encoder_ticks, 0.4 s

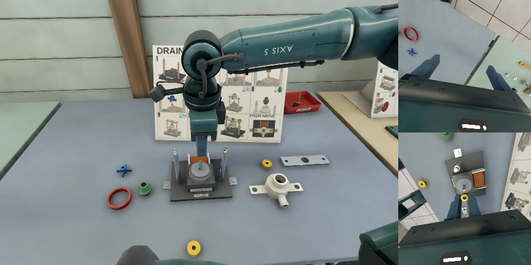R joints 110 35 -105 111 -75 81 -5, 406 -111 943, 0 0 -100, 98 -20 0, 17. L joints 105 71 -86 108 101 -106 39, 401 348 1014, 0 0 -100, 0 100 0, 110. Torso joints 329. Base. Head -16 42. Camera 110 -22 1264, 72 -20 -67, -27 -96 0
3302,2443,852,3311,1191,2972,1986,17,3244,2853,1070,3281,3195,846,2496,110,329,0,0,2048,1869,2523

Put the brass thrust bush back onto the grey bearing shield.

3283,2442,843,3317,1169,2953,1994,0,3245,2853,1070,3281,3196,845,2496,110,329,0,0,2048,1870,2523
